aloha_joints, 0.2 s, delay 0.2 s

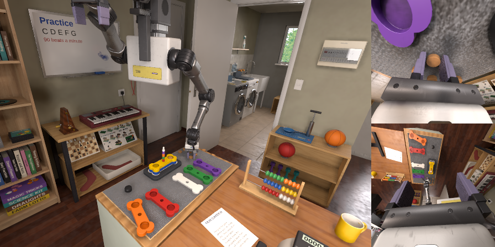R joints 124 -20 -109 20 -51 110 -138, 569 100 818, 0 0 -100, 0 -100 0, 94. L joints -51 12 1 104 10 -53 22, 19 310 27, 0 0 -100, 33 -94 0, 32. Torso joints 718. Base. Camera 1116 670 763, -86 -33 -39, -38 92 6
[-0.884, 0.212, 0.018, 1.814, 0.181, -0.928, 0.385, 0.34, 2.167, -0.342, -1.894, 0.353, -0.882, 1.921, -2.415, 1.00, 0.718, 0.000, 0.000, 0.000]

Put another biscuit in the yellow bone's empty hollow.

[-0.893, 0.213, 0.021, 1.837, 0.180, -0.943, 0.387, 0.30, 2.167, -0.342, -1.894, 0.354, -0.881, 1.920, -2.414, 1.00, 0.718, 0.000, 0.000, 0.000]
